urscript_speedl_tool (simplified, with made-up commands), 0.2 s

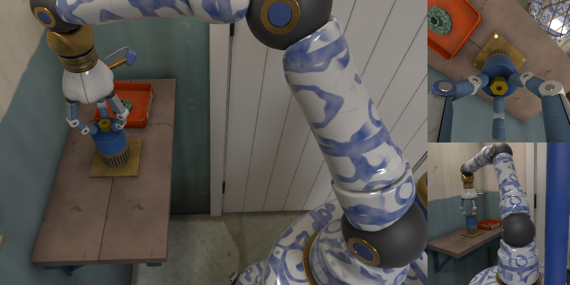R -220 506 458, 1 100 0, 19 0 -98, 34, tips 0 -25 146, 22 13 146, -22 12 147. Base. Camera 632, 0 78 62, 100 -1 0

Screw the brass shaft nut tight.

speedl(in_tool([0.001, -0.001, -0.002, -0.02, 0.02, -2.09]), a=5)
rq_move(192)
set_thumb([0.000, 0.000, 0.000])
set_index([0.000, 0.000, 0.000])
set_middle([0.000, 0.000, 0.000])
set_base([0.000, 0.000, 0.00])
